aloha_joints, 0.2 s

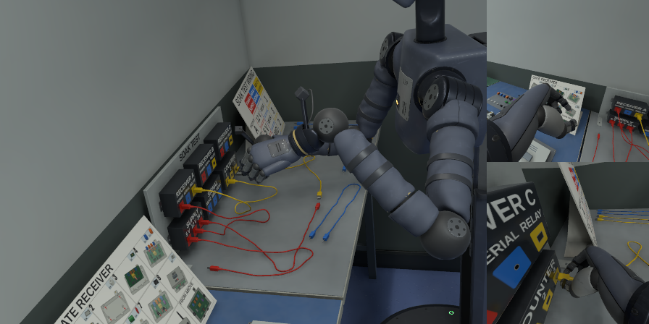R joints 21 12 -7 81 -36 -84 129, 604 -413 63, 63 -23 -75, -36 -93 -2, 2, tips 14 35 124, 16 58 126, 7 45 63, -10 43 56, -22 42 51. L joints 26 55 -1 128 51 -75 70, 531 276 385, 41 -52 -75, -89 -40 -21, 11, tips 15 -29 124, 15 -65 126, 6 -44 74, -10 -40 66, -21 -39 60. Torso joints 758. Base. Camera 473 1423 953, 6 -90 -43, -99 0 -15
[0.461, 0.956, -0.019, 2.241, 0.888, -1.311, 1.216, 0.11, 0.015, -0.029, 0.124, 0.015, -0.065, 0.126, 0.006, -0.044, 0.074, -0.010, -0.040, 0.066, -0.021, -0.039, 0.060, 0.361, 0.213, -0.130, 1.411, -0.631, -1.466, 2.253, 0.02, 0.014, 0.035, 0.124, 0.016, 0.058, 0.126, 0.007, 0.045, 0.063, -0.010, 0.043, 0.056, -0.022, 0.042, 0.051, 0.758, 0.000, 0.000, 0.000]

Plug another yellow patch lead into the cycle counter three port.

[0.477, 0.951, -0.034, 2.231, 0.885, -1.314, 1.214, 0.11, 0.015, -0.028, 0.124, 0.015, -0.065, 0.126, 0.006, -0.043, 0.074, -0.010, -0.040, 0.066, -0.021, -0.039, 0.060, 0.390, 0.219, -0.147, 1.369, -0.621, -1.459, 2.284, 0.00, 0.021, 0.064, 0.111, 0.022, 0.027, 0.110, 0.007, 0.045, 0.063, -0.011, 0.044, 0.055, -0.021, 0.041, 0.051, 0.757, 0.000, 0.000, 0.000]
